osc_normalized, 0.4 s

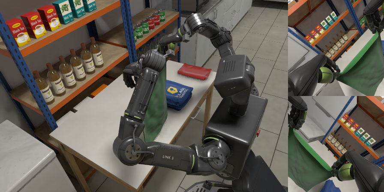R 410 -94 1309, 18 5 -98, 95 26 19, 0, tips 17 39 125, 22 53 126, 5 53 125, -12 47 121, -28 49 110. L 409 138 1309, 19 -5 -98, -94 27 -20, 0, tips 14 -45 124, 22 -55 126, 1 -50 126, -13 -47 122, -28 -49 110. Base. Camera -94 713 1872, 49 -59 -64, -82 -57 -10

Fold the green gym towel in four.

[-0.164, 0.001, -0.017, -0.016, 0.063, 0.009, 1.00, 0.000, 0.000, 0.000, 0.000, 0.000, 0.000, 0.000, 0.000, 0.000, 0.000, 0.000, 0.000, 0.000, 0.000, 0.000, -0.164, -0.002, -0.022, 0.021, 0.061, -0.005, 1.00, 0.000, 0.000, 0.000, 0.000, 0.000, 0.000, 0.000, 0.000, 0.000, 0.000, 0.000, 0.000, 0.000, 0.000, 0.000, 0.000, 0.000, 0.000]
